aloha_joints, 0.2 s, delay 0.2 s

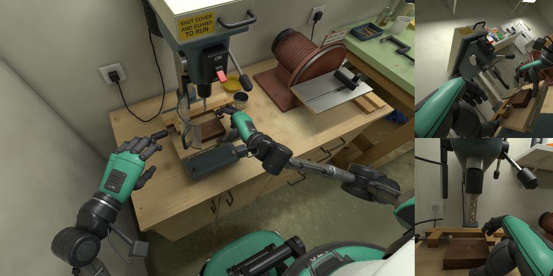R joints 35 25 -49 124 -15 -75 88, 521 -5 237, 58 41 -70, 81 -38 45, 74, tips 14 2 125, 24 91 125, 6 92 126, -10 40 66, -21 40 59. L joints 10 27 24 129 85 -70 -30, 450 216 327, 49 -51 -71, -49 51 -71, 42, tips 15 -19 124, 21 -75 125, 4 -76 125, -12 -76 122, -27 -78 109. Torso joints 287. Camera 196 189 771, 48 -22 -85, -43 -90 -1
[0.173, 0.474, 0.412, 2.247, 1.478, -1.221, -0.516, 0.44, 0.015, -0.019, 0.124, 0.021, -0.075, 0.125, 0.004, -0.076, 0.125, -0.012, -0.076, 0.122, -0.027, -0.078, 0.109, 0.604, 0.434, -0.862, 2.170, -0.267, -1.301, 1.535, 0.77, 0.014, 0.002, 0.125, 0.024, 0.091, 0.125, 0.006, 0.092, 0.126, -0.010, 0.040, 0.066, -0.021, 0.040, 0.059, 0.287]

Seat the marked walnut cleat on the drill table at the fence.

[0.176, 0.476, 0.412, 2.249, 1.478, -1.221, -0.512, 0.44, 0.015, -0.018, 0.124, 0.021, -0.075, 0.125, 0.004, -0.076, 0.125, -0.012, -0.076, 0.122, -0.027, -0.078, 0.109, 0.567, 0.378, -0.916, 2.161, -0.475, -1.357, 1.639, 0.81, 0.016, -0.001, 0.124, 0.024, 0.092, 0.125, 0.006, 0.092, 0.126, -0.010, 0.040, 0.065, -0.021, 0.040, 0.059, 0.286]
